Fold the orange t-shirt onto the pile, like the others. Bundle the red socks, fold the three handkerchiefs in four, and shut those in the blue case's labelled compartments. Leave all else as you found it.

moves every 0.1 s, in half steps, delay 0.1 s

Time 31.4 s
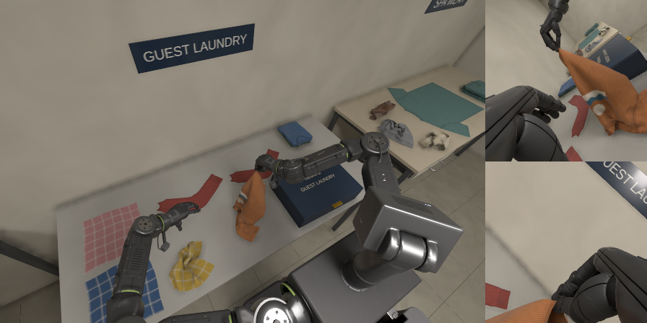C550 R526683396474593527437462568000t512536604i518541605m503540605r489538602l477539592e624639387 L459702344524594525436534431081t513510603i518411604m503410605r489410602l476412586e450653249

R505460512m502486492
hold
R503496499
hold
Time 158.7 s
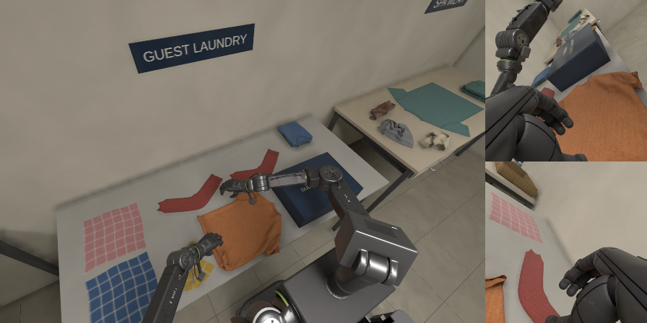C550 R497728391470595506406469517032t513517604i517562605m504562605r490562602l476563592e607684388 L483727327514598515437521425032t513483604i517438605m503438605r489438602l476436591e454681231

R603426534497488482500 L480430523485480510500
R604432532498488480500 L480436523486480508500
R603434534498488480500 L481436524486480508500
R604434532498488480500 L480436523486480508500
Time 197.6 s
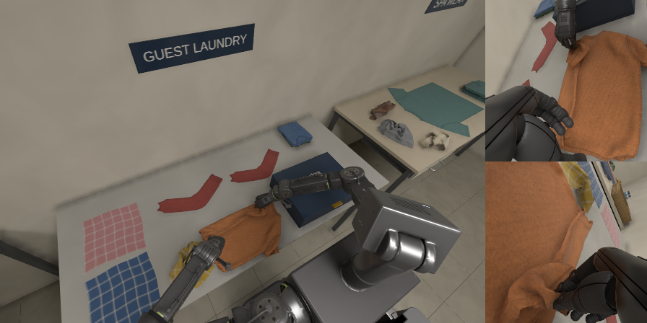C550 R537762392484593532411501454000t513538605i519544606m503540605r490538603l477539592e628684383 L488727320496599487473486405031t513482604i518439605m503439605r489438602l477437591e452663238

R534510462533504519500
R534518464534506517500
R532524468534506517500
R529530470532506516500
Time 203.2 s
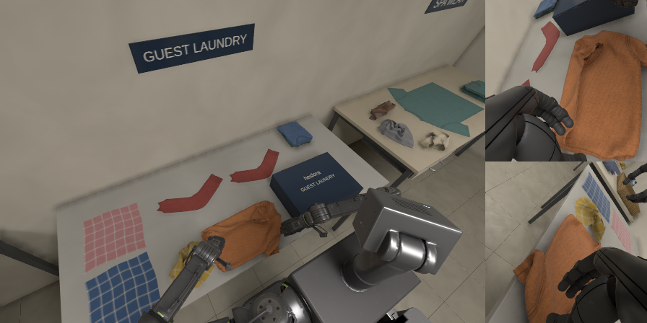C550 R567744351501598522406509467028t513519604i517559606m504559605r490559603l477561592e659692366 L488727320496599487473486405031t513482604i518439605m503439605r489438602l477437591e452663238

R444520581482526503500
R438522591481530505500
R433524595481530505500
R434528598481530505500
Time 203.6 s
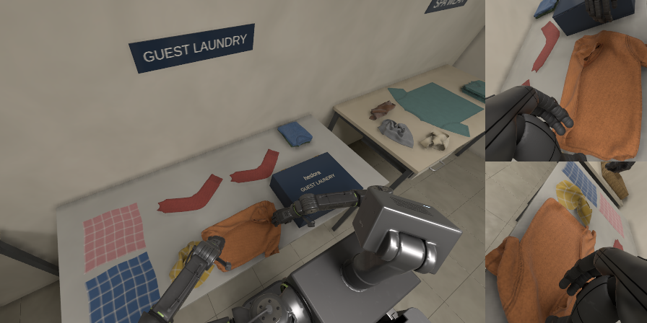C550 R556749367502599510402504482034t513517604i517563606m504563605r490563603l477565592e650695370 L488727320496599487473486405031t513482604i518439605m503439605r489438602l477437591e452663238

R437536593481530505500
R443546583488530505500
R451558569495526504500
R464564551501522503500
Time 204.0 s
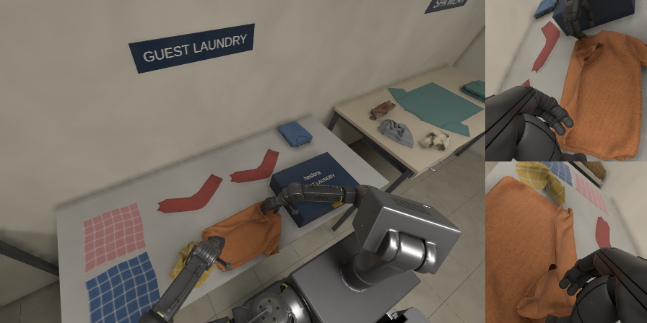C550 R546754381501600500400501497034t513517604i517563606m504563605r490563603l477565592e641699371 L488727320496599487473486405031t513482604i518439605m503439605r489438602l477437591e452663238

R474568533502518501500
R486560513e471522490
R493552496
R499536481
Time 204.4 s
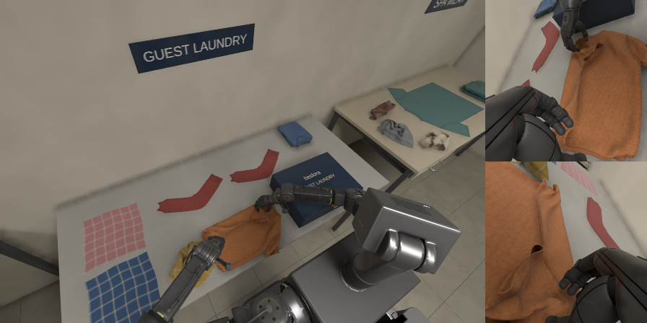C550 R540766388500600499400500509034t513517604i517563606m504563605r490563603l477565592e633704370 L488727320496599487473486405031t513482604i518439605m503439605r489438602l477437591e452663238

R501524470
R502514464
R504508461
R504504461
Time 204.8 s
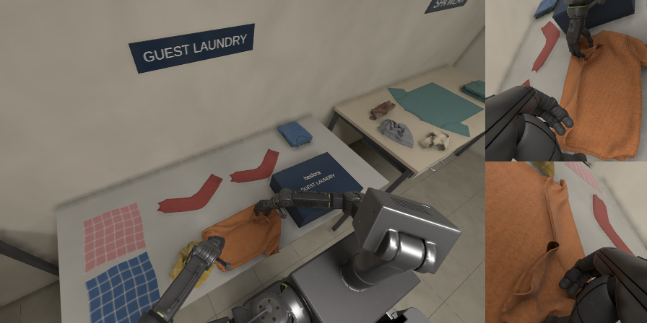C550 R540771384500600499400500509034t513517604i517563606m504563605r490563603l477565592e633706368 L488727320496599487473486405031t513482604i518439605m503439605r489438602l477437591e452663238

R505504459
R502504460
R502504460
R502502460
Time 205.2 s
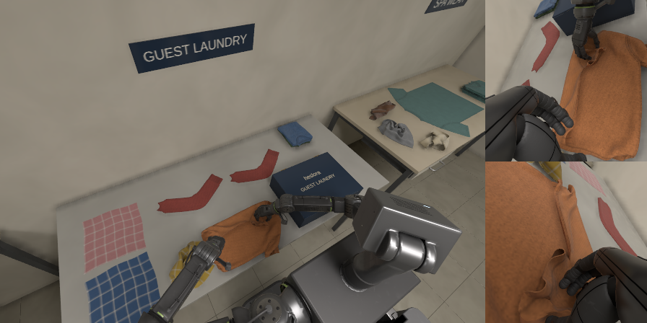C550 R540772376500600500400500509034t513517604i517563606m504563605r490563603l477565592e635709365 L488727320496599487473486405031t513482604i518439605m503439605r489438602l477437591e452663238

R504500461
R505496459
R505492459
R510484459
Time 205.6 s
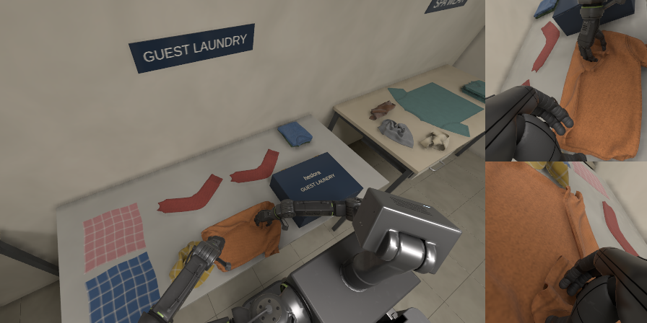C550 R540772370500600500400500509034t513517604i517563606m504563605r490563603l477565592e636710363 L488727320496599487473486405031t513482604i518439605m503439605r489438602l477437591e452663238

R511474460502500501500
R519466460504492500500
R523460460509484501500
R529460461515474502500
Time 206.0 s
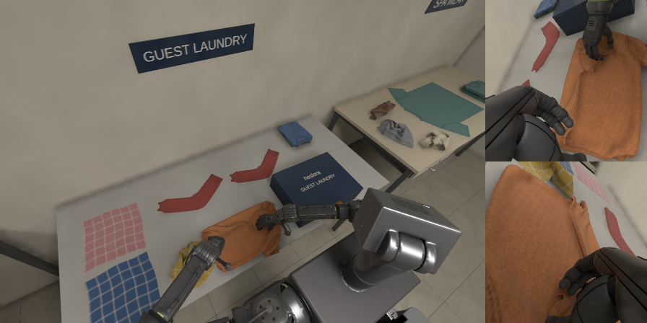C550 R542768363500600502400500507034t513517604i517563606m504563605r490563603l477565592e640710361 L488727320496599487473486405031t513482604i518439605m503439605r489438602l477437591e452663238

R533462463518468501500
R534466464520466502500
R532468468520466502500
R529470470518470501500
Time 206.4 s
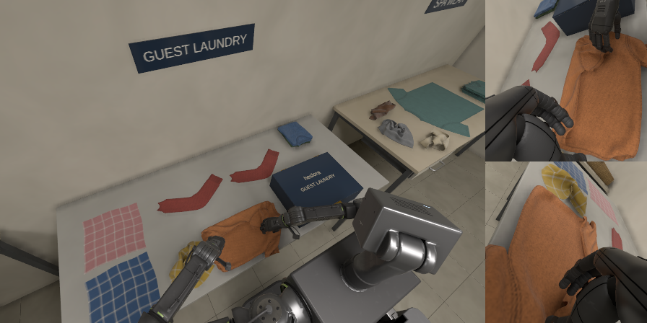C550 R547762357498599511400499491034t513517604i517563606m504563605r490563603l477565592e644708362 L488727320496599487473486405031t513482604i518439605m503439605r489438602l477437591e452663238

R525476477513476501500
R516484484507486500500
hold
R504498498
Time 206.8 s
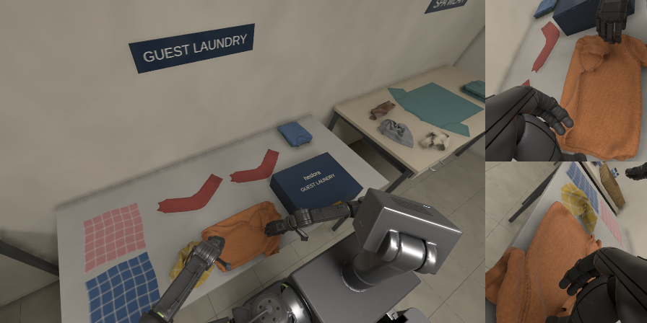C550 R551757353495598520403500475034t513517604i517563606m504563605r490563603l477565592e648704363 L488727320496599487473486405031t513482604i518439605m503439605r489438602l477437591e452663238

R503500499500500500500
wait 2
R505502491502498501500t500502500i500497500m500497500r500497500l500497500 L506514497502492501500
R509508484503494502500t500509499i500495499m500498500 L510532494503484499500
R511512477507490504500t500502500i500497500l500498500 L514550492504474500500
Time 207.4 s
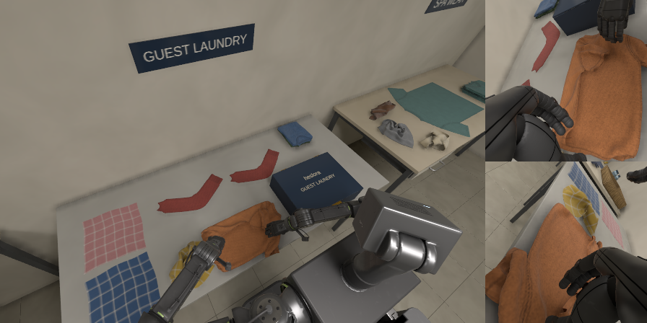C550 R552757352494598520403500474032t513517604i517561606m504561605r490562603l477563592e649704363 L488728320496599487475487404031t513482604i518439605m503439605r489438602l477437591e452664238

R513514473511486504500t501509498i500494499m500498499 L515558490506466501500
R515516470513486505500t500497501i500501500m500499500 L519564490509462501500
R517518466513484505500 L519568490511460502500
R517518466513484505500 L522570490511460502500e501540522
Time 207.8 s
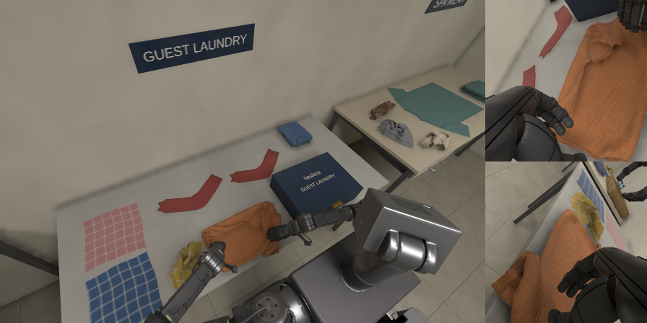C550 R553760349491596525405499468022t513524603i517557605m504560605r490560603l477562592e651705361 L490737319498599489492489401031t513482604i518439605m503439605r489438602l477437591e453667239

R517518466511484504500 L520570489509460501500
R517518466511486504500 L519572490509460501500
R517518466511486504500 L519572490508460502500
R518520469513486505500 L518570489508458502500
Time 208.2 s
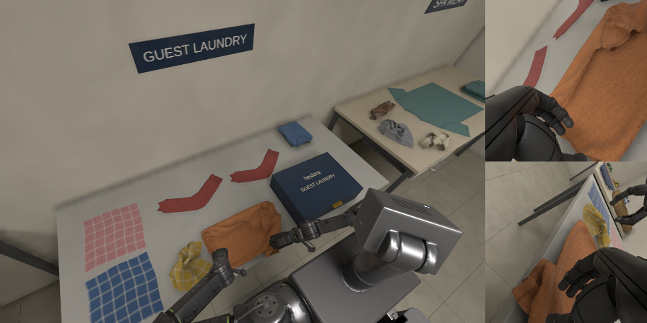C550 R556763343485594531409499459028t513519605i517560605m504560605r490560603l477562592e653706358 L494750318500600495517495402031t513482604i518439605m503439605r489438602l477437591e453675243

R516522472510486506500 L517566491508460502500
R511528481509488505500 L514558492506472501500
R505530487 L510552494504484500500
R501534494 L506544497
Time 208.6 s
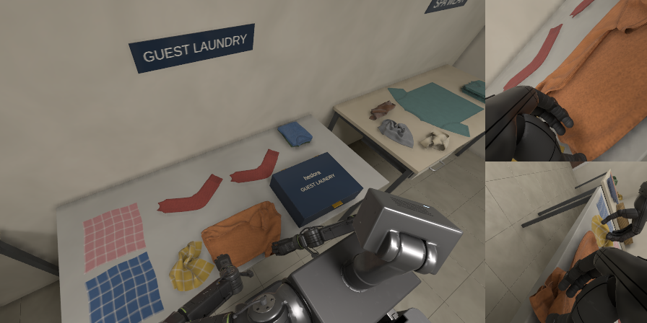C550 R558768338479591536413500451028t513519605i517560605m504560605r490560603l477562592e656708354 L497763316500600500540500408031t513482604i518439605m503439605r489438602l477437591e457688247

R501534498 L503538499
R501530503 L501530498
R501526503 L501524498
R500516500 L503516499
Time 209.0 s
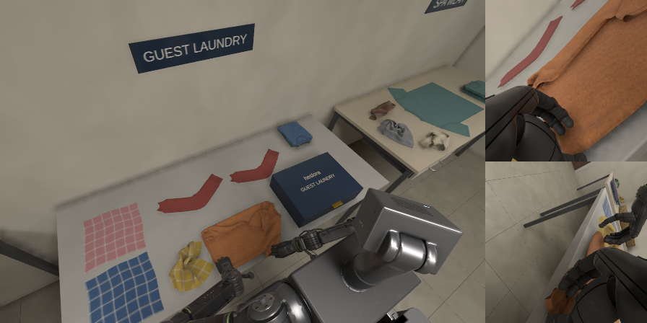C550 R558773338479591537413500451028t513519605i517560605m504560605r490560603l477562592e655709353 L497769316500600500541500409031t513482604i518439605m503439605r489438602l477437591e458690248

hold
hold
hold
R500502500 L501504498503500502500
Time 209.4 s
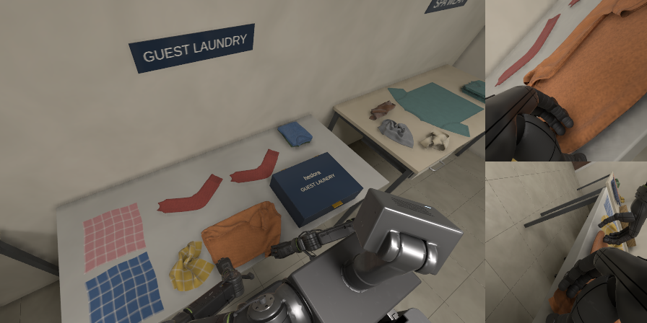C550 R558775338479591536413499451028t513519605i517560605m504559605r490560603l477562592e654710352 L497771316500600500541500409031t513482604i518439605m503439605r489438602l477437591e459692248

L502510497505500503500e501504503
R500504500i501500501m499501501 L503514495507500504500
R502504501 L502514497507500504500
Rm499502501
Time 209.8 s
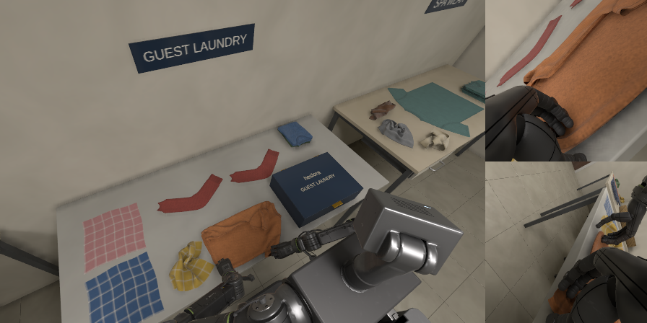C550 R558775338479591536413499451027t513519605i518559606m503558605r490560603l477562592e654710352 L497774316498600504541504409031t513482604i518439605m503439605r489438602l477437591e459693249

hold
R501504503
Rm500503502
hold
Rt500504499i500495499m501499501r500496500l500497500 Lt500497500i500502500m500503500r500503500l500504500
Rt500506500i500493500m500496501r500494500l500495500 L500502500t500495500i500504500m500505500r500505500l500506500
Rl500495500 L499502502r500505500
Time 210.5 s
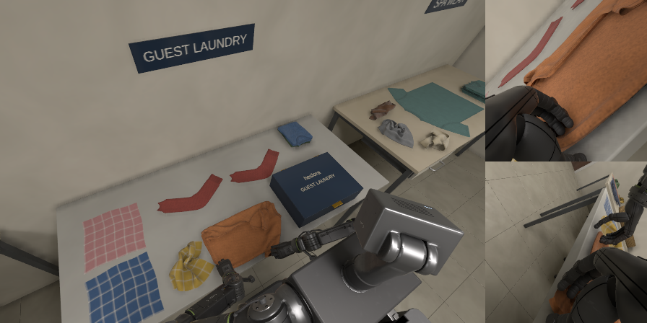C550 R558775338478591536413499450027t513519605i518559606m503559605r490559603l477562592e654710352 L497774316498600505541505409030t513482604i518439605m503439605r489439602l477437591e459693248

Rt500504500i500494500m500496500r500494500l500495500 L500500504t500496500i500504500m500505500r500505500l500505500
R501504503t500504500i500493499m500496500r500494500l500495500 L500500504t500496500i500504500m500504500r500505500l500505500
Rt500505500i500493500m500496501r500494500l500495500 Lm500504500r500505500l500505500
Ri499494500r500494499l500495500 L499500502t500497500i500504500m500504500r500505500l500504500
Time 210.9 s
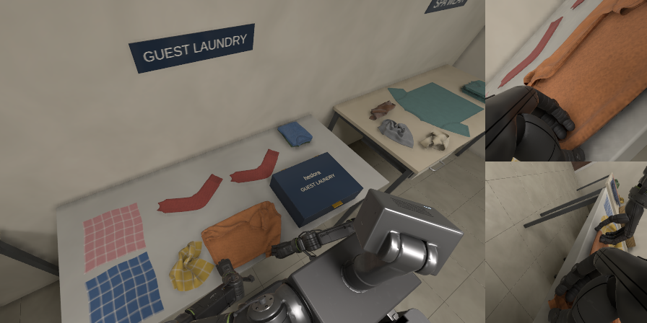C550 R558775338478591536413499450014t513525605i518551606m503553604r490552603l477555592e654710352 L497774316498600505541505409020t513477604i518444605m503445605r489445602l477444591e459693249

R502504501t500505500i499494500m500497501r500494499l500495500 L499500502t500496500i500504500m500504500r500505500l500504500
Rt500506500i500493499m500496501r500494500l500495500 L498500503m500504500r500505500l500504500
R501504503i500493498m500496500r500495500l500495500 Lt500496500i500504500m500504500r500505500l500504500
R501504503t500506500i500493498m500496501r500495500l500495500 L500500504t500496500i500504500m500504501r500505500l500504500
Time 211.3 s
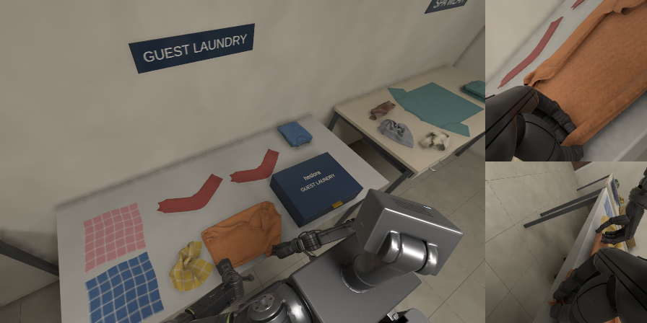C550 R557775338478591536413499450003t513530605i518544606m503548605r490544602l477548592e654710352 L496774317498600505541505409010t513472604i518449605m503450605r489452602l477450591e459693249

Rt500508499m500496500r500495500l500495500 L500500504t500496500i500504500m500504501r500506500l500504500
Rt500504499m500496501l500495500 Lt500496500i500504500m500504500r500506500l500504500
Ri499497499m500495500l500495500 L499502502t499496500i500504500m500505500r500506500l500504500
Rt501514495i499493497m500498499 Lt499495500i500504500m500505500l500505500
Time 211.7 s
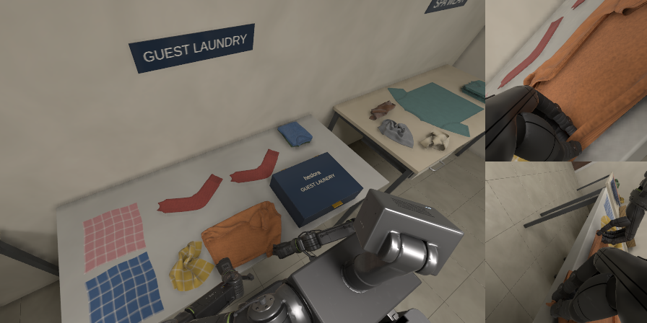C550 R557775338478591536413499451000t513531606i518543606m503545605r489540603l476543592e654710352 L496774318498600505541505409002t513468604i518453605m503454605r489457603l477454591e459693249

Rt503532485i498484492m501495496 Lt500495500i500505500l500505500
Rt507545472i497476487m501491494 Lt500494499i500505499m500505500
R501504503t508547466i496473484m501488493 Lt500492499i500506499m500501500
Lt501487496i499506498m500502499
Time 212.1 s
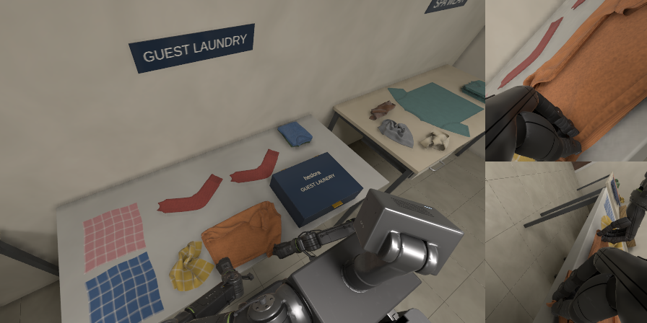C550 R557775338479591536413499451000t512533605i518543606m503544604r490539603l476540592e654710352 L496774318498600505541505409000t513468606i518456606m503458605r489461603l476460592e459693249

Rt508543467i496472483 Lt503470486i498516493m501507496r500501500
Rm500488494 Lt506456471i496525487m501512493
Lt508453465i497528484m502514492
Lm501513492
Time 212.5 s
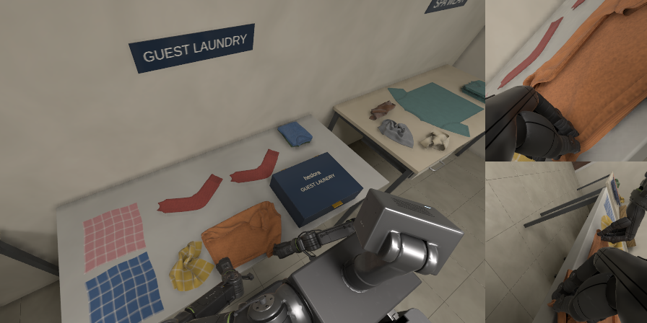C550 R557775338479591537413499451000t513537604i519543606m506544605r490539603l476540592e654710352 L496774318498600505541505409000t513466605i518457606m504459605r489462602l477460591e459693249

Lt508454466
Rt507542468
hold
hold
hold
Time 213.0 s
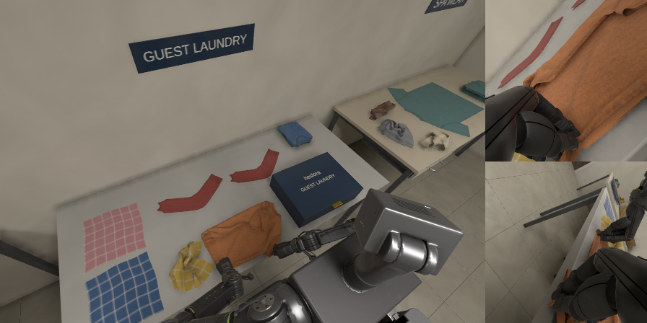C550 R557775338479591537413499451000t513537604i519543606m506544605r490539603l476540592e654710352 L496774318498600505541505409000t512462604i518456606m503459605r489462602l477460591e459693249

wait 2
R505502499
R510500494
R517494491
R523490488
R526490487497500498500i495472484
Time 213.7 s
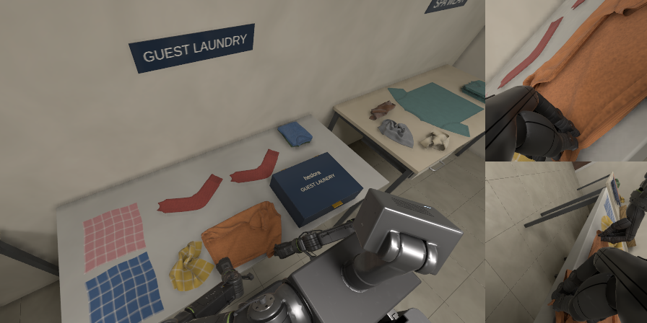C550 R559774337479591537413500451000t513538604i519543606m507545605r490539603l476540592e656709352 L496774318498600504541505409000t512463604i518456606m503459605r489462602l477460591e459693249

R529494487495500497500
R529498487493500496500
R530500488493500496500t507542468
R530500488493500496500
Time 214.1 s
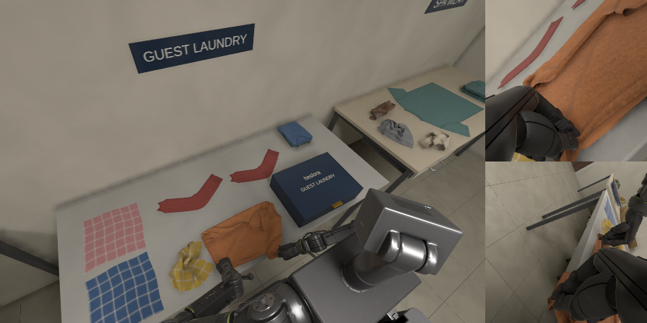C550 R564773335480592534413500451000t513538604i519543606m507545605r490539603l476540592e660707352 L496774318498600504541505409000t512463604i518456606m503459605r489462602l477460591e459693249

R529498487493500496500
R525498489495500497500t508540469
R518500492495500497500t509537471
R512500495t509532474i497481487m497483490
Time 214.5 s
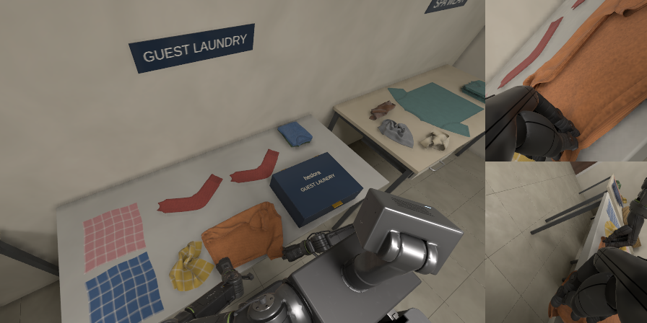C550 R569773333482594530413499451000t510547600i517535603m508549607r490539603l476540592e662704352 L496774318498600504541505409000t512463604i518456606m503459605r489462602l477460591e459693249

Rt509531475m497482490
Rm498481490
Rt511529476i498486491r500503500l501504500
Rt510524481i499489493m504482491
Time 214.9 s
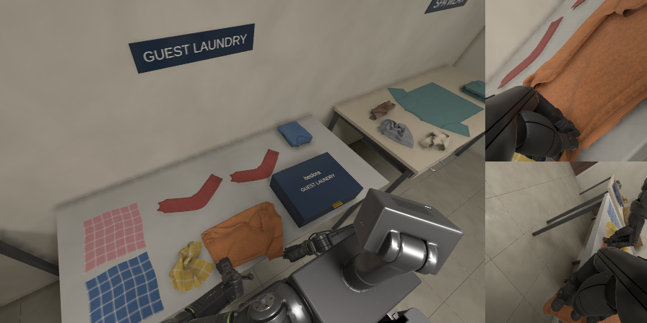C550 R570773333483594529413500451000t509552598i517532601m500550607r490539603l476540592e663704352 L496774318498600504541505409000t512463604i518456606m503459605r489462602l477460591e459693249

Ri498487491
Rt508519485
Rt506512489i499490494m502491495
Rt504505495i500496499m502493497
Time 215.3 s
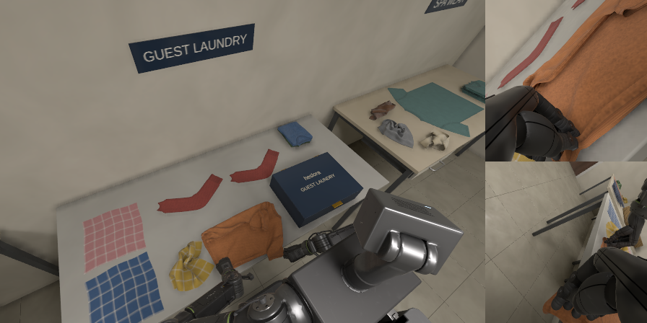C550 R570773333483594529413500451000t510555596i517534602m502544605r490542603l477544592e663704352 L496774318498600504541505409000t512463604i518456606m503459605r489462602l477460591e459693249

R500494500500502500500t504501497i500499500m501495497r500502500l499502500
R501482505497504498500t502486504i502510503m500504499r499510501l498509501
R505466512491510495500t500467509i503523504m501517501r499521501l499518501
R506448517485514494500t499460509i503529503m500518501r500522500l500520500e506466529
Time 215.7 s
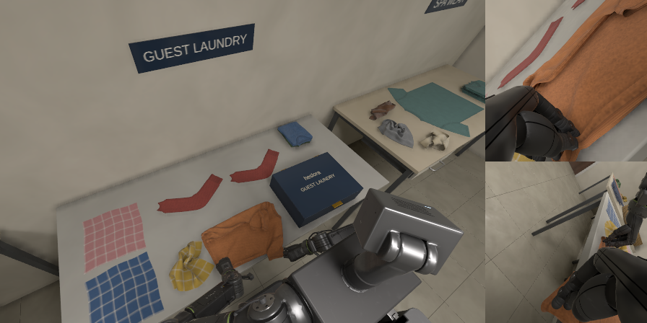C550 R570772333484595528412500452000t510552594i517535602m502545604r489547603l476548592e663703352 L496774318498600504541505409000t512463604i518456606m503459605r489462602l477460591e459693249

R508436523482516492500t498461510i504527503m500516501r501515499l501515499
R507430525480518491500t501477504i501517500m501510500l501508499
R508436523480518491500t502492501r500502499l501504499
R506446517483514493500m501503500
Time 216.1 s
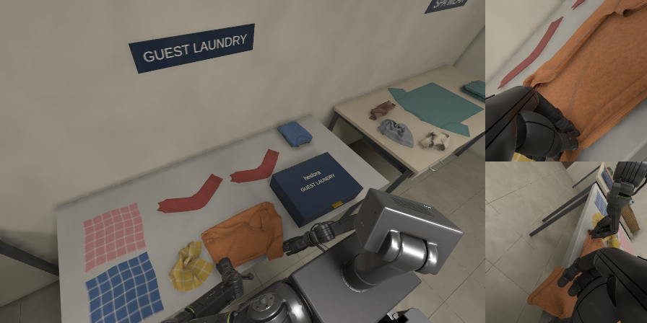C550 R572761337491598519408499461039t509513605i520564605m502564605r490565603l477566592e664697357 L496774318498600504541505409000t512463604i518456606m503459605r489462602l477460591e459693249

R505462512490510494500i499501500l500501500
hold
R501492503498502499500t501500500
R500498500i499499500
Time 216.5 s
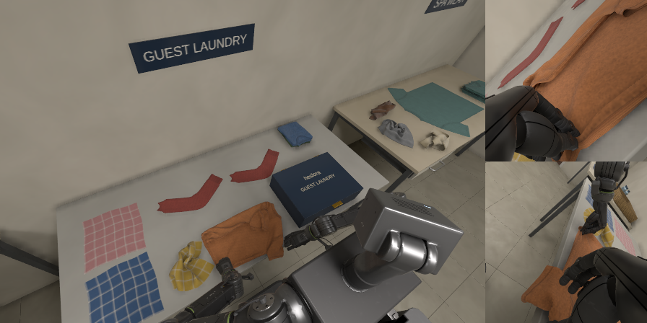C550 R572755339495599513406500467041t511512605i519566605m503566605r489565602l477568592e665692360 L496774318498600504541505409000t512463604i518456606m503459605r489462602l477460591e459693249

Rt501501500
Ri499499500
R498500499500504500500t501503500i499499500m500499500r500498500l500498500
R495502501497510501500t502516497i499492499m500496499
R492506502497520501500t501503500i500498500m500499500l500498500
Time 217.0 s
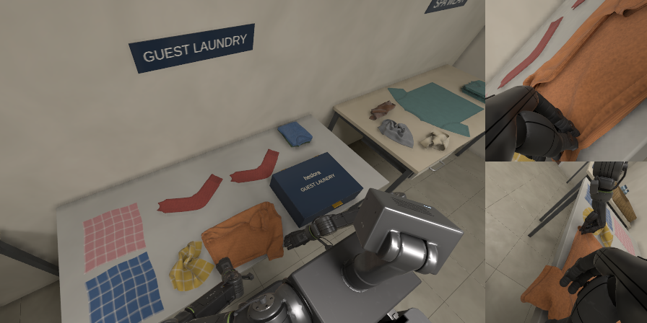C550 R572755339495599513405499469036t513516604i517564605m503565605r489564602l477566592e665693360 L496774318498600504541505409000t512463604i518456606m503459605r489462602l477460591e459693249

R488508505496528502500t501515497i500492499m500495499
R486510504496536502500t499494501i500502501m500500501
R483510506495540501500i500502500
R483512506495542501500
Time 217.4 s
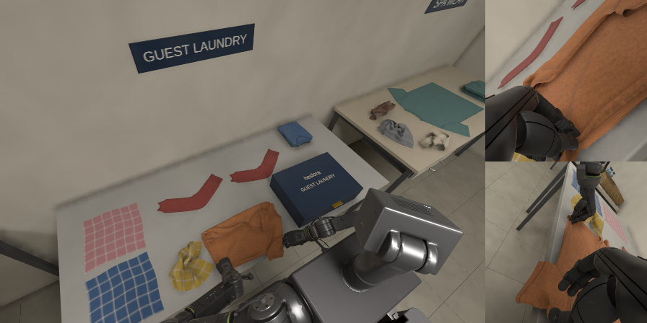C550 R570756340497599510401498488029t513520604i517561605m503562605r489564602l477566592e665697356 L496774318498600504541505409000t512463604i518456606m503459605r489462602l477460591e459693249

R483510506495542501500
R484510504495540504500t500498500
R484510507495540504500
R484512507496540502500
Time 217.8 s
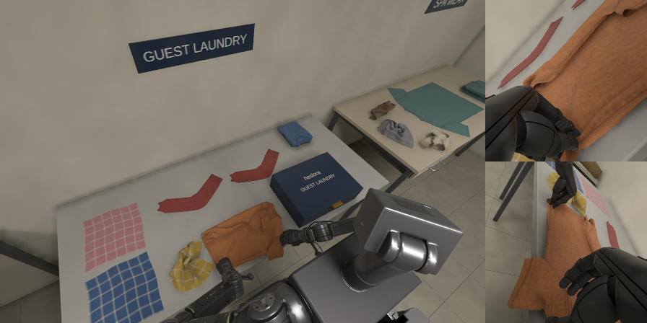C550 R567758341497600508401497510035t512516604i518563605m503563606r489564602l477566592e664702353 L496774318498600504541505409000t512463604i518456606m503459605r489462602l477460591e459693249

R483512506495542501500
R483512506495542501500
R483510506496542502500
R484512507496540502500
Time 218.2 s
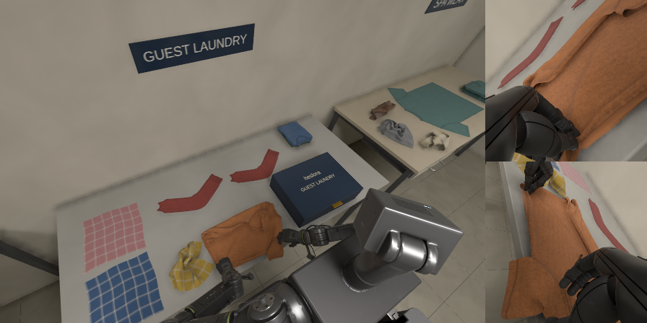C550 R564760343498600504406496535035t512516604i518563605m503563606r489564602l477566592e661709347 L496774318498600504541505409000t512463604i518456606m503459605r489462602l477460591e459693249

R483516506496540502500
R485520505496540502500
R486528504498542503500
R487532502501538503500e476534458
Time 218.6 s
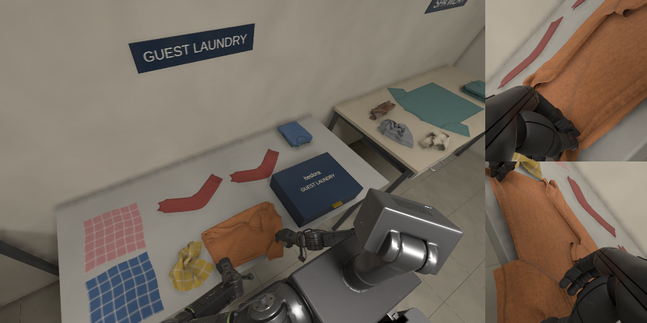C550 R561764344497600502420496560035t512515604i518563605m503563606r489564602l477566592e656717337 L496774318498600504541505409000t512463604i518456606m503459605r489462602l477460591e459693249

R490536501503530502500
R493536500503520502500
R496532500502510501500
R498526499
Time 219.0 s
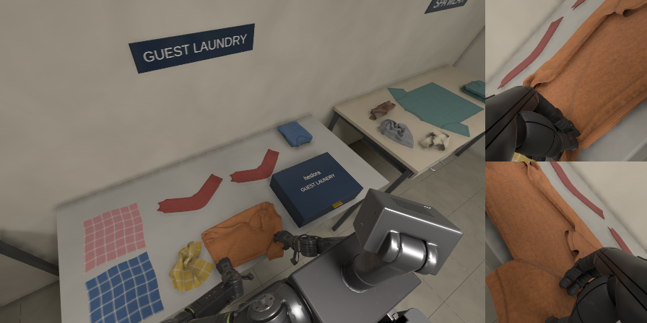C550 R559770345496600504430494571035t512515604i518563605m503563606r489564602l477566592e653721332 L496774318498600504541505409000t512463604i518456606m503459605r489462602l477460591e459693249

R501522498
R501516498
hold
hold
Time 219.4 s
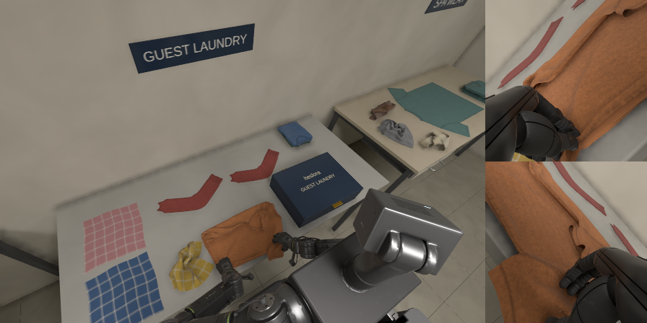C550 R559773345496600504430494571035t512515604i518563605m503563606r489564602l477566592e653722331 L496774318498600504541505409000t512463604i518456606m503459605r489462602l477460591e459693249

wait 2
Rt500505500i500496500m500494500r500495500l500495500
hold
Ri500496500m500494500r500495500
Rt500504500i500496500m500494499r500495500l500495500
